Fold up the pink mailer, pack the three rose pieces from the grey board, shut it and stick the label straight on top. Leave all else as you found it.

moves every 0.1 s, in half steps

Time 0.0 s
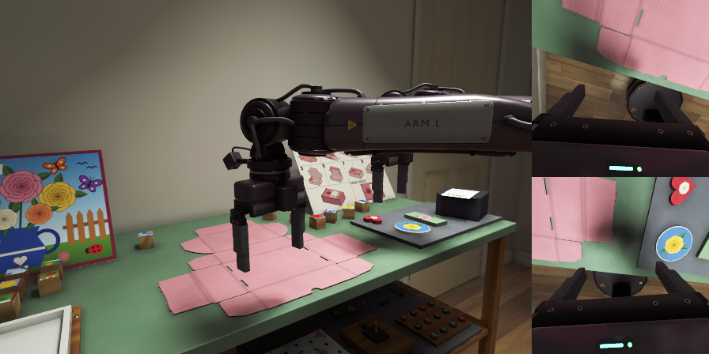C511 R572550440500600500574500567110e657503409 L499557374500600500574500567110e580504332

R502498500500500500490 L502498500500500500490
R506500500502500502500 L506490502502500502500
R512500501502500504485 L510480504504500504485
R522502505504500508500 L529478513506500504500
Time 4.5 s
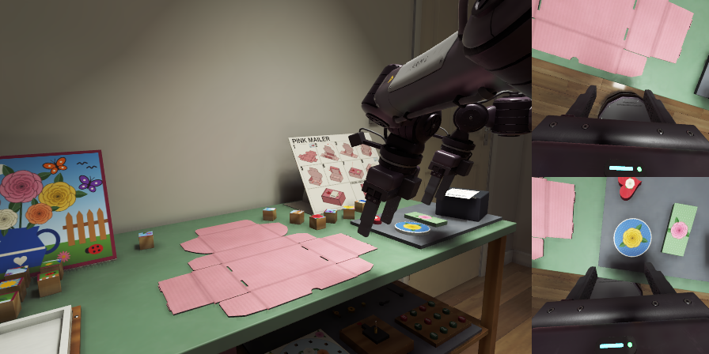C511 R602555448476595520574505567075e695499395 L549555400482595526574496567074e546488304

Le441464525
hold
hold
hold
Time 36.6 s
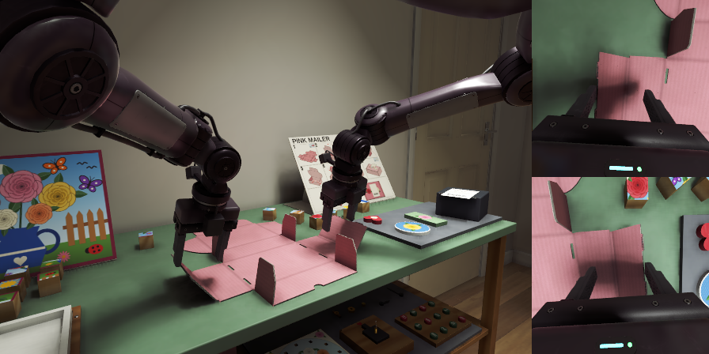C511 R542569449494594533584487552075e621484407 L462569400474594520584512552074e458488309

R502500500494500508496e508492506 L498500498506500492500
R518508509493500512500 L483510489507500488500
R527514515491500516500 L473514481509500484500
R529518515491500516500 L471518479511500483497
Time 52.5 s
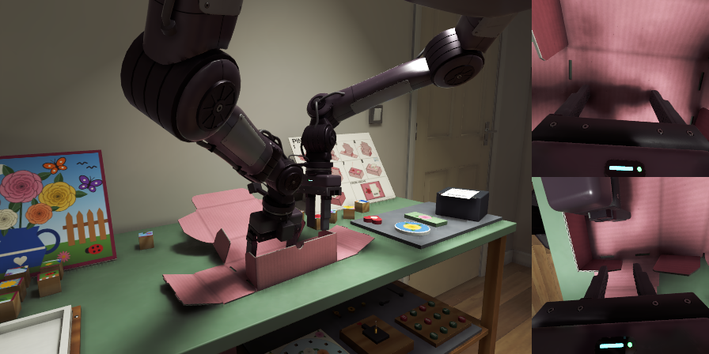C511 R527567438496599487445508583039e594473421 L497582421486597521583500556095e478492335

R500472504506500504537
R494466510506500504500
R487466521504500504540
R483470527504498504540
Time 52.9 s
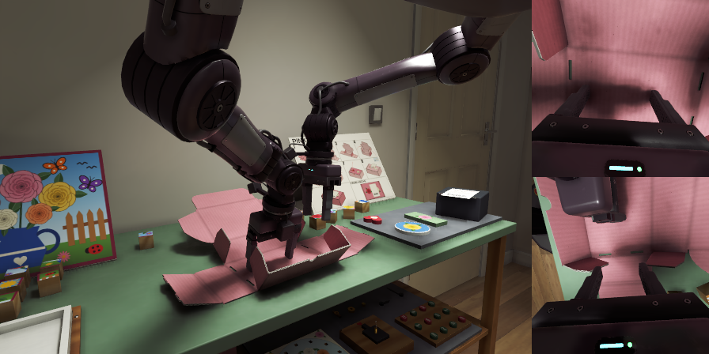C511 R526560440493599491445503583065e597472423 L497582421486597521583500556095e478492335

R483476527504498502533
R487482521502500502500
R491486514502500502500
R496494508
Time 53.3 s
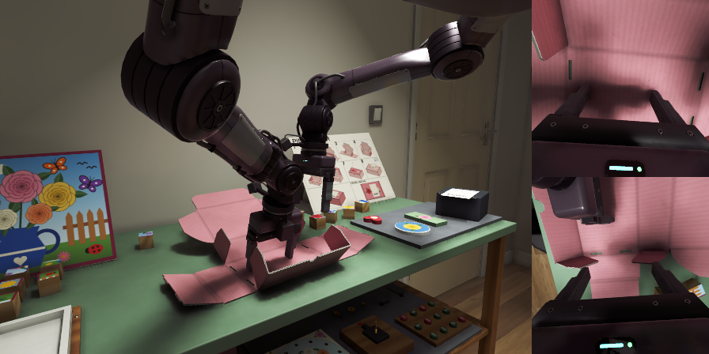C511 R523556444491599494444500583098e596469424 L497582421486597521583500556095e478492335

R498498504
hold
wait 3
R500502502
R500504504
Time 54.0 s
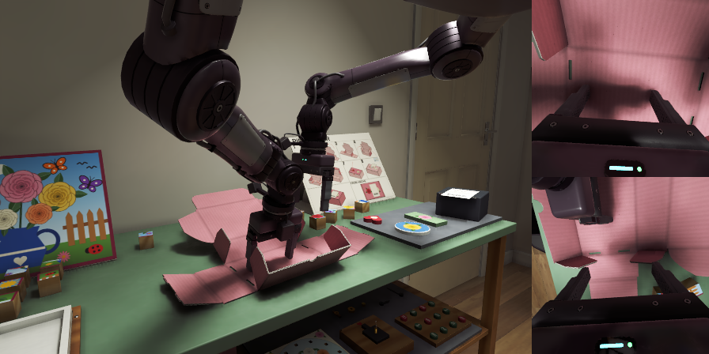C511 R523555445491599494444500583098e595469424 L497582421486597521583500556095e478492335

hold
hold
hold
R493500512
R483502525502500502503
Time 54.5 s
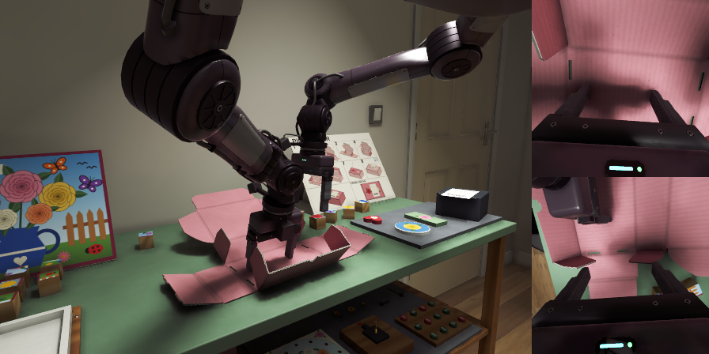C511 R522556446491599494444500583098e594469424 L497582421486597521583500556095e478492335

R476518535504500502500
R474536539504500502500
R483548527504500502500
R494550508504502504500
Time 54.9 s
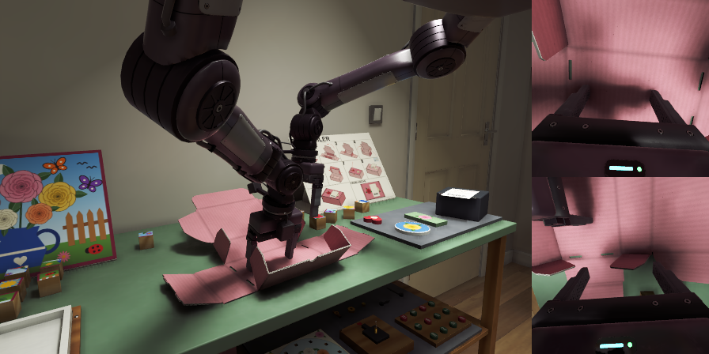C511 R517562453490599497444497583101e586469423 L497582421486597521583500556095e478492335

R502538498
R506520496500500502505
R509510488500500500500
R515504481498500498503
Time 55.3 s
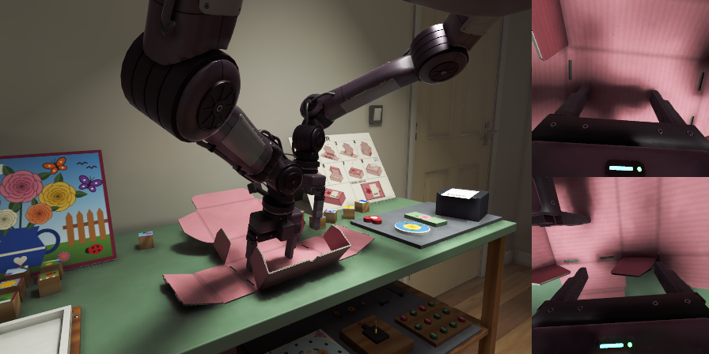C511 R518568451489599498445496583106e587471421 L497582421486597521583500556095e478492335

R519494473490500492500
R526488465481500487500
R528490461477500485500
R528494461477498485500
